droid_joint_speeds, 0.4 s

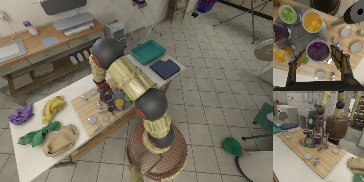R joints -9 24 31 97 0 28 -13, 561 86 130, 0 0 -100, -38 92 0, 90. Torso joints 327. Camera 35 152 1003, 42 -31 -85, -59 -80 0

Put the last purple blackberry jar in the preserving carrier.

[0.00, 0.03, 0.01, -0.02, 0.00, -0.03, 0.00, 0.39, 0.000]
